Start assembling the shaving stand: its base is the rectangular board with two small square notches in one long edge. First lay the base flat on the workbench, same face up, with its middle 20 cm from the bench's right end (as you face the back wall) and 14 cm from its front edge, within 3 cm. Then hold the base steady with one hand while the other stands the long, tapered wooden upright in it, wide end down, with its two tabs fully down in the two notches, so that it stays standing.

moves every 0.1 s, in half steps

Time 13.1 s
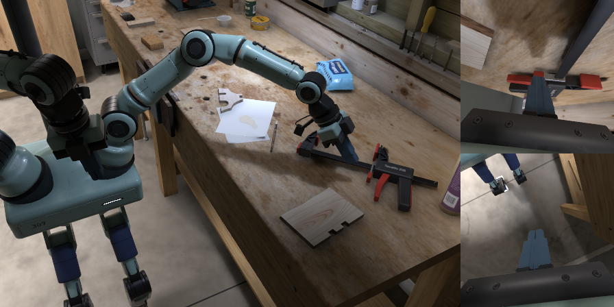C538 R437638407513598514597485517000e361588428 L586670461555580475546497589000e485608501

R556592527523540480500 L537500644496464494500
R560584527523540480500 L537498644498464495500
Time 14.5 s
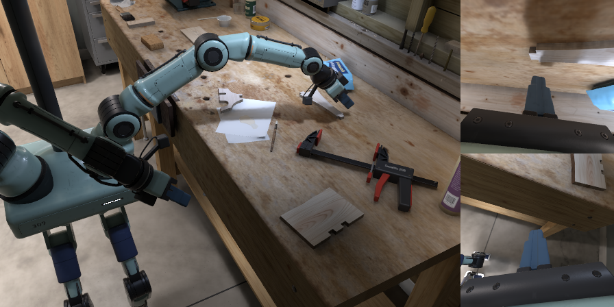C538 R480666419563574524566466433000e375596423 L603675538568572513481500598000e490620518

R592502511524540483500
R592500511524538483500
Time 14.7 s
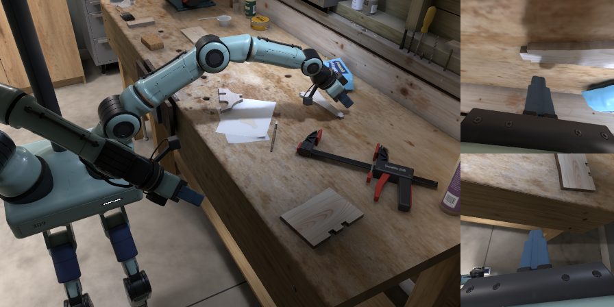C538 R487667420569570521556467424000e379597423 L603676540568572515479500598000e491621518

R593500509523538480500
R594502507523540480500
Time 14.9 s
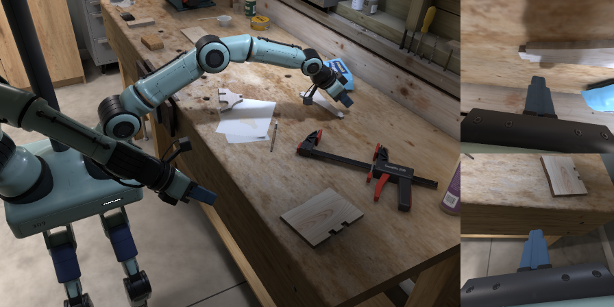C538 R495667421574565518546470416000e383600424 L603676540568572515479500598000e491621518

R595502505522540482500
R595502505522540482500
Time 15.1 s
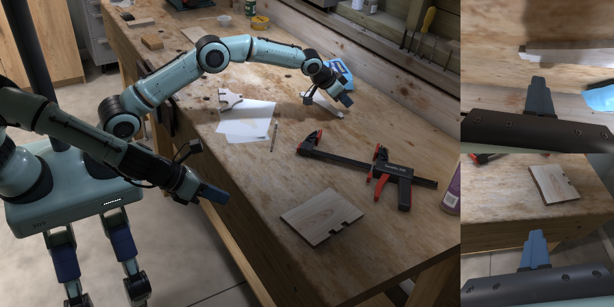C538 R503667421579560513534474410000e388603424 L603676540568572515479500598000e491621518

R598504505522540482500
R598506505522540482500
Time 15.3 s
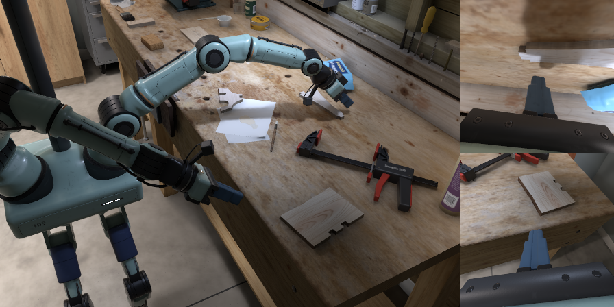C538 R510667421583555507523478405000e393606426 L603676540568572515479500598000e491621518

R598508505522540482500
R596510504522540482500
